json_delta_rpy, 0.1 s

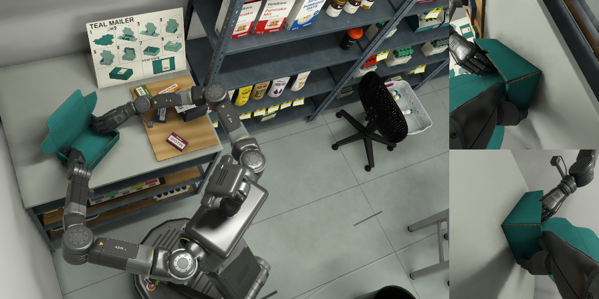R 641 -135 886, 69 9 -71, -4 100 9, 12, tips 12 46 123, 21 73 125, 4 73 125, -13 75 122, -28 76 109. L 634 102 888, 69 27 -67, -3 94 35, 12, tips 11 -47 123, 20 -75 124, 3 -72 125, -13 -69 122, -28 -71 109. Base. Camera 29 537 2620, 6 -46 -88, -82 -53 22

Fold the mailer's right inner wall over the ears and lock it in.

{"right": {"position": {"x": 0.1, "y": 0.4, "z": 4.5}, "grip": 0.47, "thumb": {"thumb_x": 0.5, "thumb_y": -11.2, "thumb_z": 0.5}, "index": {"index_x": 0.0, "index_y": 6.7, "index_z": 0.0}, "middle": {"middle_x": 0.0, "middle_y": 6.3, "middle_z": 0.0}, "ring": {"ring_x": 0.0, "ring_y": 5.6, "ring_z": 0.0}, "little": {"little_x": 0.0, "little_y": 4.7, "little_z": 0.0}}, "left": {"position": {"x": -0.5, "y": -0.2, "z": 9.4}, "rotation": {"roll": -0.7, "pitch": 0.1, "yaw": -0.1}, "grip": 0.47, "thumb": {"thumb_x": 1.5, "thumb_y": 9.7, "thumb_z": 0.5}, "index": {"index_x": 0.0, "index_y": -6.5, "index_z": 0.4}, "middle": {"middle_x": 0.5, "middle_y": -4.5, "middle_z": 0.0}, "ring": {"ring_x": 0.0, "ring_y": -3.2, "ring_z": 0.0}, "little": {"little_x": 0.0, "little_y": -3.2, "little_z": 0.0}}}
